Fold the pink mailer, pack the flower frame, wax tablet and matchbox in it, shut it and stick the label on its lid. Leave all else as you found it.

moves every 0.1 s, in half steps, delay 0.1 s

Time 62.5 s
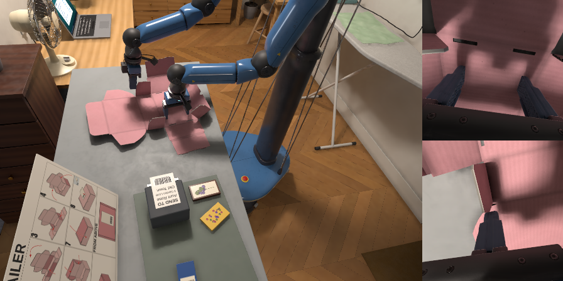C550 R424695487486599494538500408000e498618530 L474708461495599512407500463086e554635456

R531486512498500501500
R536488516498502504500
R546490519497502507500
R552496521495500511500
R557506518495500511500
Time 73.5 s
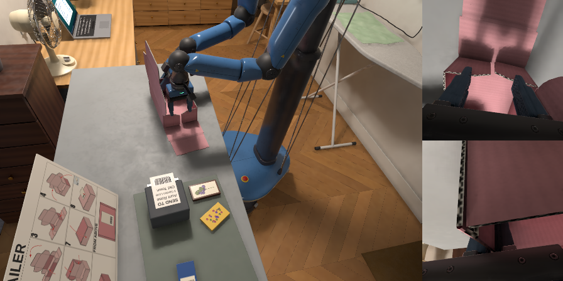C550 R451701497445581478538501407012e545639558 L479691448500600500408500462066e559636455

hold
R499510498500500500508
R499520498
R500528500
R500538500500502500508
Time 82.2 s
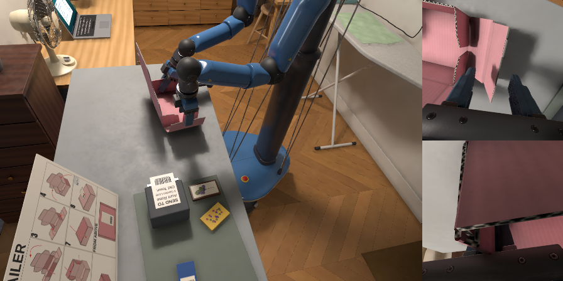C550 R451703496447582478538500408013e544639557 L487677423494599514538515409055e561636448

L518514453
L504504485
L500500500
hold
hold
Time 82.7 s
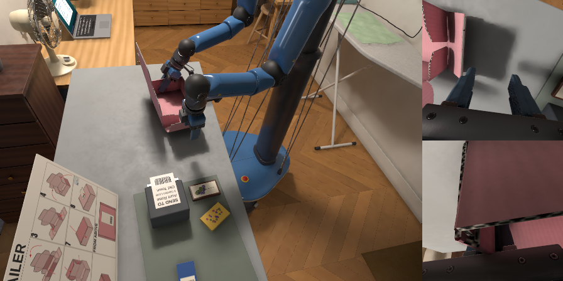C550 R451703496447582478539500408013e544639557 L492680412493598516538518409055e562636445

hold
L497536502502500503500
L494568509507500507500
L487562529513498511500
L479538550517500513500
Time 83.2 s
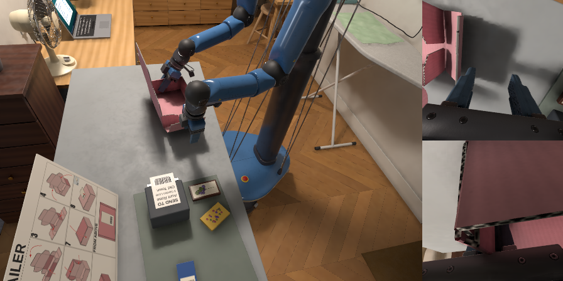C550 R451703496447582478538500408013e544639557 L491687413491598519537521410055e563636445

L475506560522502514500
L470480564526500516500
L467480563529500519500
L467494563528502522500
L469506562528504522500
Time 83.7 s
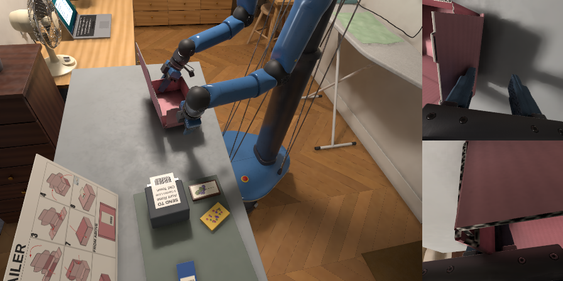C550 R451703496447582478538500408013e544639557 L484689429477589539532545417054e565637447

L469510560524504520500
L473506552511502515500
L477498544494500509500
L478498541482498506500
L477502539478496504500
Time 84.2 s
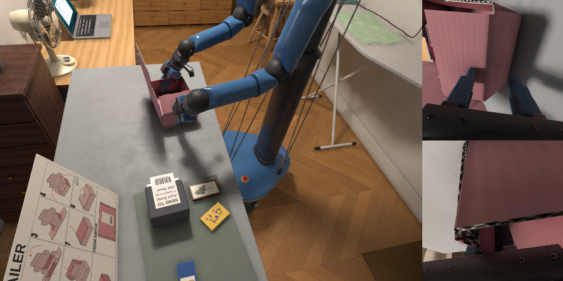C550 R451703496447582478538500408013e544639557 L476689444465578551522560423054e567638450

L486502525486496501500
L494502509
L498504501498500501500
hold
hold
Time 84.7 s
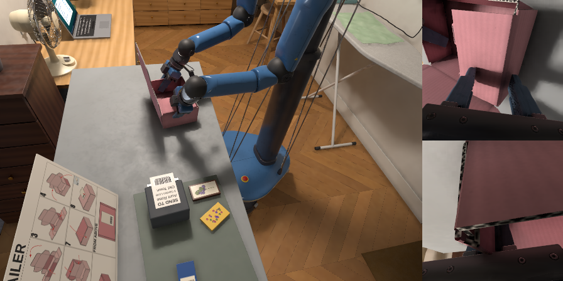C550 R451703496447582478538500408013e544639557 L473689449463583542523552418055e569638453

hold
hold
hold
L496512501485498496500
L493520500469494495500
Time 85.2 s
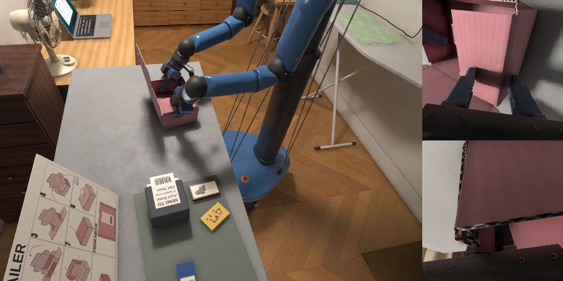C550 R451703496447582478538500408013e544639557 L473689449463583541523551417055e569638453

L494522502462492495500
L497524502462492495500
L497524502463490497500
L497524500464488499500
L497520500472490498500
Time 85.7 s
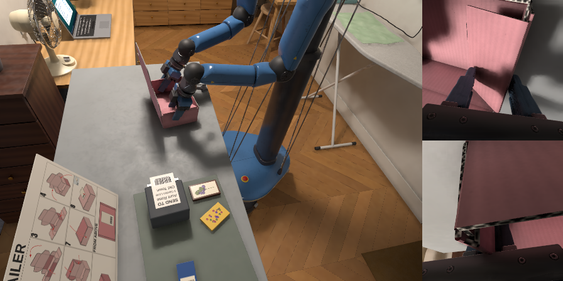C550 R451703496447582478538500408013e544639557 L471696450464593507532519407055e571638456

L500514500480494500500
L500510500481494501500
L500512497481494501460
L501518482484496512490
L502520469488498524490
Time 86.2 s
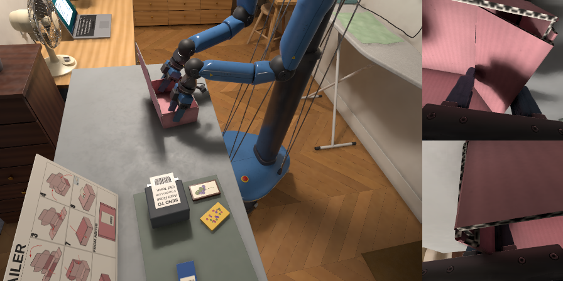C550 R451703496447582478538500408013e544639557 L471699449463592485538501407055e572638457

L500514470488500528460
L497504482490500527460
L497500490493500517460
L498498494496500505460
L499498496497500500463
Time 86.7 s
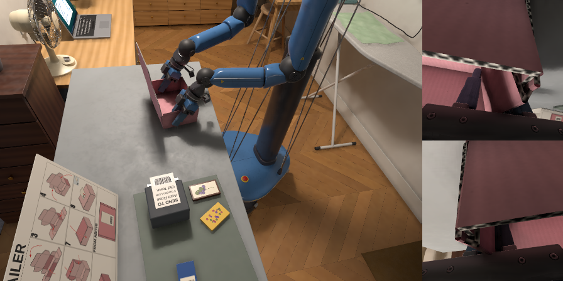C550 R451703496446581478538500408013e544639557 L471702445445581479538501407030e581639457

hold
L500496497498500501500
hold
L498494501
hold
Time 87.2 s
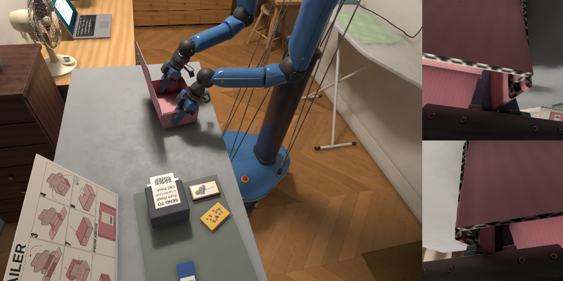C550 R451703496447581477538499408013e544639557 L471701444446581478538500407013e582639457

hold
L498498501
hold
hold
hold
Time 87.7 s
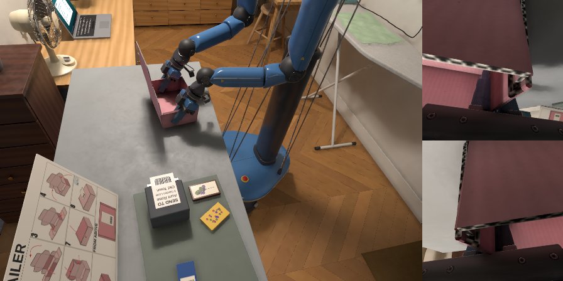C550 R451703496447581477538499407013e544639557 L471701444446581477538499407013e582639457

hold
L500510500503500500508
L500524500
L502530499
L504538499
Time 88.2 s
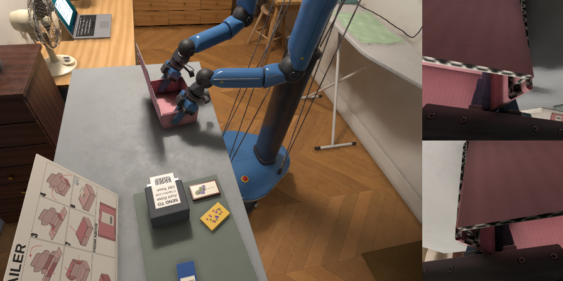C550 R451703496447582479537500407013e544639557 L471702444446581479537500407014e581639457

L504542499498500501508
L503546498
L503548498
L502548496
L502548496
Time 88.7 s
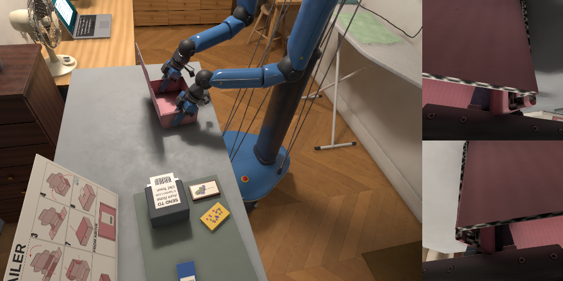C550 R451703497447582479537500407013e543639556 L471704444447582480537501407014e579639457

hold
hold
R493504497500500500500 L493504497500500500500
hold
hold
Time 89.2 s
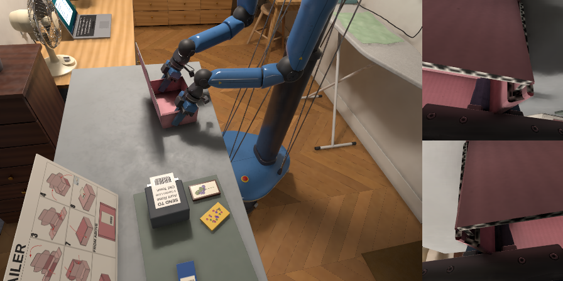C550 R451703497447582479536500407013e543639556 L471704444450584481537501407014e579639457

hold
hold
L503530498496498508500
L509552496494498512500
L512558496494498509500
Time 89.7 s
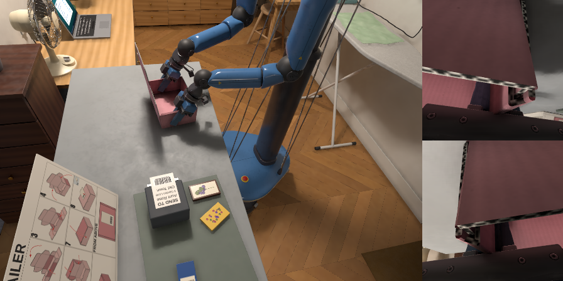C550 R451704497447583480536500407013e543639556 L470704444447582480537501407015e579639457

L513558493
R495504496500500500500 L495504496500500500500
hold
hold
hold
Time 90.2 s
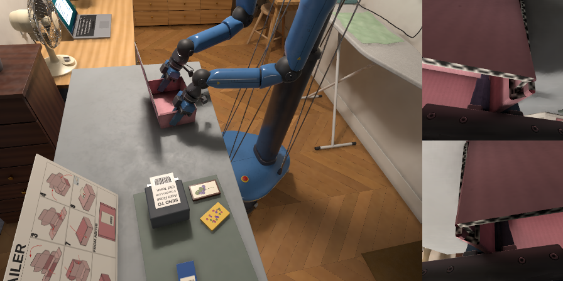C550 R450704497448583481535500406013e543639556 L469704444448584481536501407014e578639457

hold
R497506502500504500508 L500512500497502507500
R495512504500508500500 L499518498495502511500
R495520504 L502528499494502509500
R495530504 L502538499
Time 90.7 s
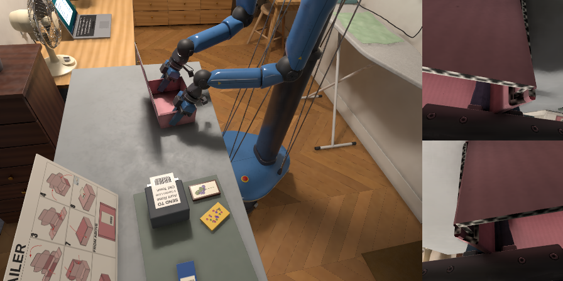C550 R450704497448583481534500406013e543639556 L469703444446582480535501407014e578639457

R495538504 L503546500
R495544504 L504552499
R495546504501504502508 L503556498
R495546504 L503556498
R488506497500500500500 L488508497500500497500
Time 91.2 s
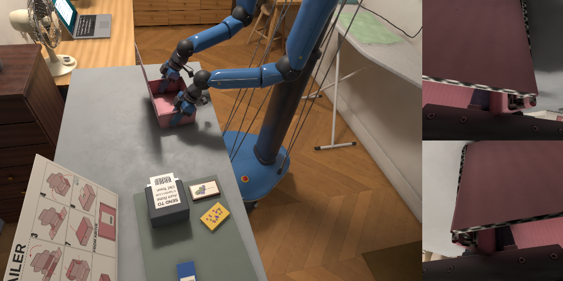C550 R451705497449584481534499406014e541638554 L469704444446582480535501406015e577638457

R488506497500500500500
hold
hold
hold
R501520502502500503500 L503512500
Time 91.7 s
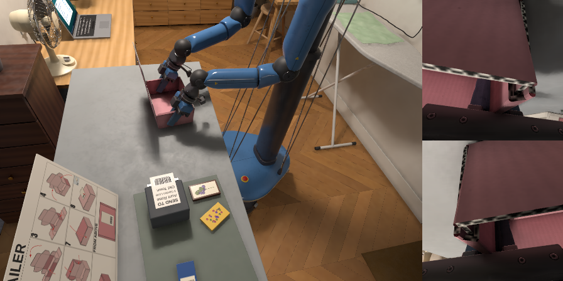C550 R449704497450585482534500406014e541639554 L467704444448583481535500406014e576639457

R500534503506500505500 L501516502
R499550506 L501520502
R501564504505502504500 L501524502
R498564504
R490506497500500500500 L490506497502500499500
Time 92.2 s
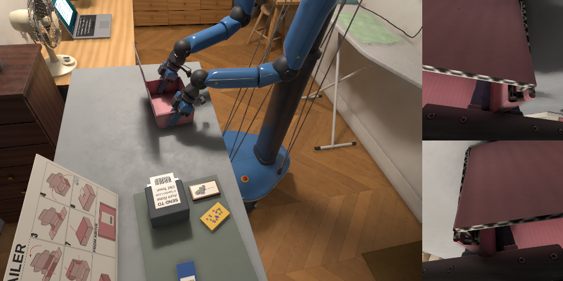C550 R449706497452586483535501406015e539638553 L467704444448583481535500406014e574638457

R489506498500500500500
L490506497498500501500
R500510500 L501506502
hold
hold
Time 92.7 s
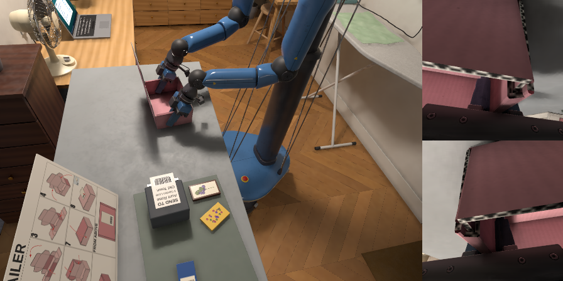C550 R448705496454587483535501406014e538638553 L466704443449584481535500406014e574639457

R501520502504502505500 L500510500
R500530503506502505500 L500516500
R501538504506502505500 L500520503
R499546506506502505500 L500524503
R499546506
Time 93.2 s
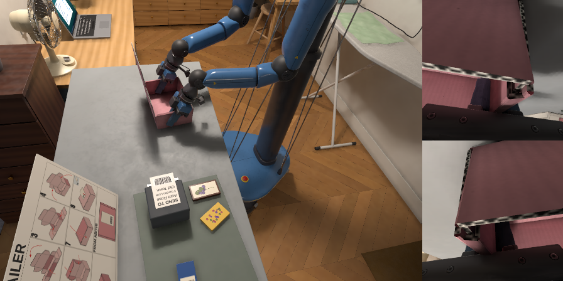C550 R448705496453587484536502407015e537638552 L466704443449584481535500406014e573638457

hold
R499544506
hold
hold
R497548507509504509500
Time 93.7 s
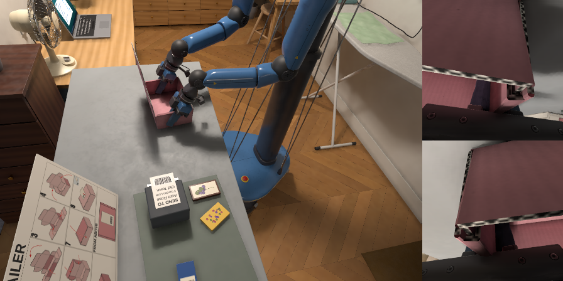C550 R448706496454588485536503407014e537638551 L466704443449584481535500406014e573638457

R496552508510504510500
R496552508510504510500
hold
hold
R497548507 L502530499494500499500
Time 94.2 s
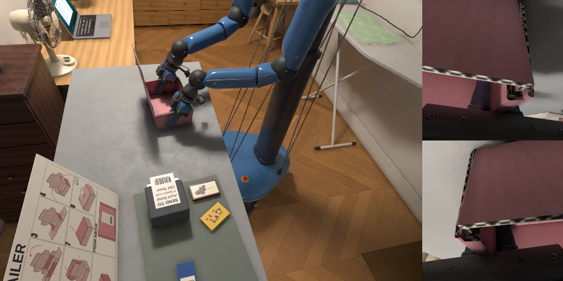C550 R448706497454588486537505407015e536638551 L466704443449584481535500406014e573638457

R497544507 L502536496490500497500
R497540507 L502540496488500497500
R497536507 L501542494
L501542494490498500500
R496536505504506509508 L501542494
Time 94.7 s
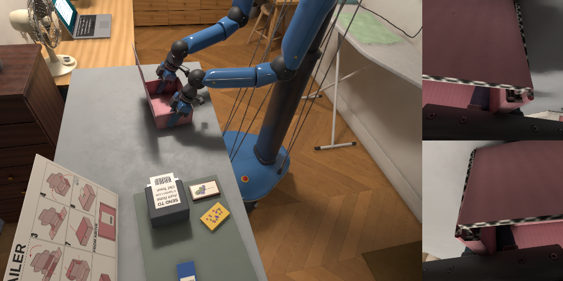C550 R448706497454588487537506407015e536638551 L467705443451584479534496406015e572638457

hold
hold
hold
hold
hold
R497522502498504511500 L500528497495498504500
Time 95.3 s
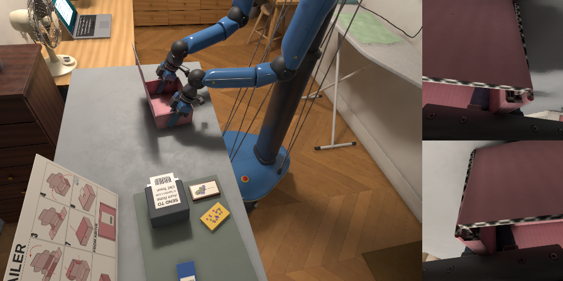C550 R448706497454588487537505407015e536638551 L467705443451584478534496406015e572638457

R494508499492504516500 L500516500500498507500
R493500497489504518500 L500504503501498509500
R495494496489504515510 L500498503500500510510
R496498498493502510504 L500498503499500508505
R497502500 L500500503499500506500
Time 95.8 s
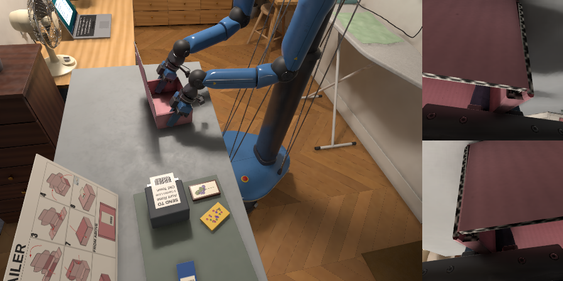C550 R447704496449584482535501406014e540639554 L467704443449584481535500406015e575639457

R497504500
hold
R498506501500500503497
hold
hold
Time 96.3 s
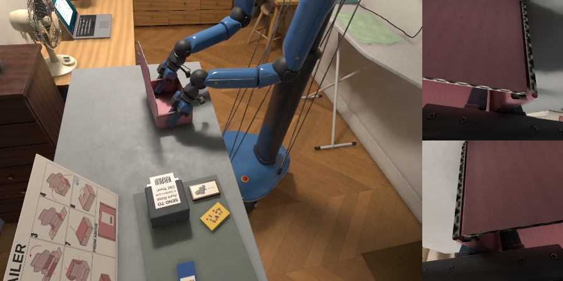C550 R447704496447583480535500406019e540638554 L467703444447583481535500406020e576639457

hold
hold
R500506500501500502497
hold
hold
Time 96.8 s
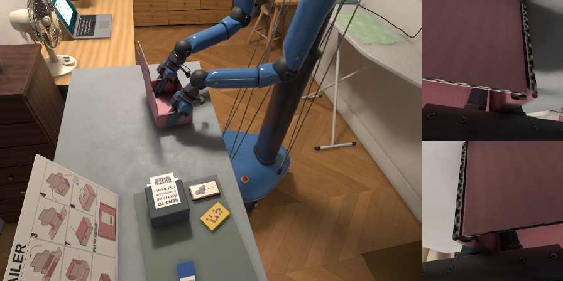C550 R447704496447582481535501406022e540638554 L467703444447583481535500406020e576639457

hold
hold
hold
hold
R498506501498502501481 L502504499498500501481
hold
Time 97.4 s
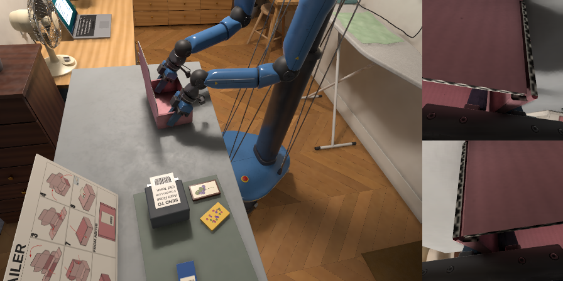C550 R447704496447582481535501406019e540638554 L467703444447583481535500406020e576639457

L502506499500500500500
hold
hold
hold
R500500500 L498500501
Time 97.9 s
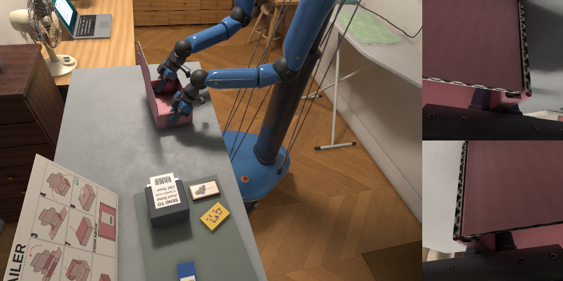C550 R447704496447582481535500406013e540638554 L467703443448583480535500406014e576639457

R500490500 L498488501
R499484498 L498484501
L501490502
hold
L501498502
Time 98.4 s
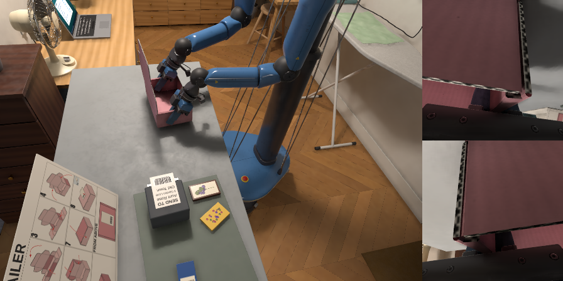C550 R447702496446582480535500406013e541639555 L467701443447582480535500406014e576639457

hold
B500503499
B502511497
R500498497 B503523494
B505534491
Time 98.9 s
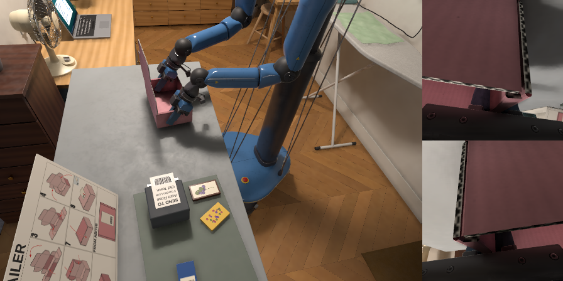C550 R447702495446582480534499406013e542639553 L467701442447582480534499406014e577639455

R502498489503500500500 B506544489
B507551487
B508555486
B509556485
B508555485
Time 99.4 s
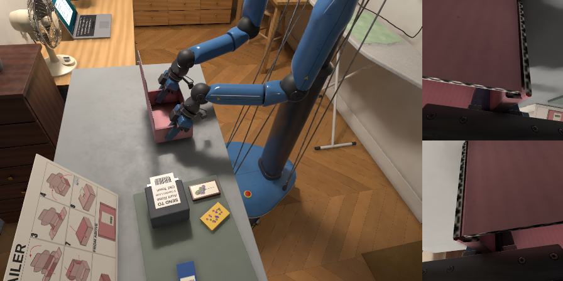C550 R451702473445582483530500405013e547639530 L468701419446582483530500405013e578639431

B507551486
B506544489
B505535491
B503525493
B502513496
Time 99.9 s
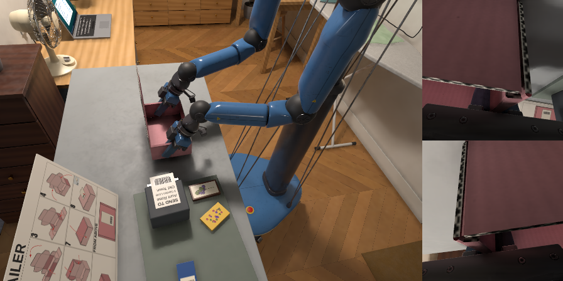C550 R453702454445582486525501403013e552639506 L467701400445583486525500403013e578639405

hold
hold
hold
hold
hold
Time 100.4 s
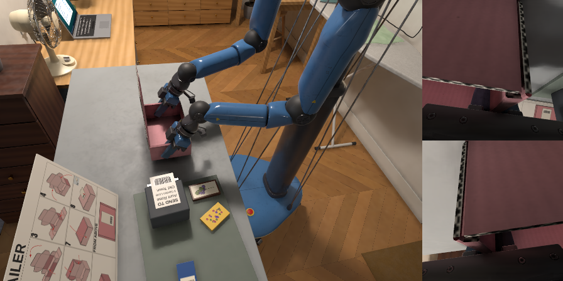C550 R453702455445582486525500403013e553639503 L467701400445583485525500403013e578639402

hold
hold
hold
hold
hold
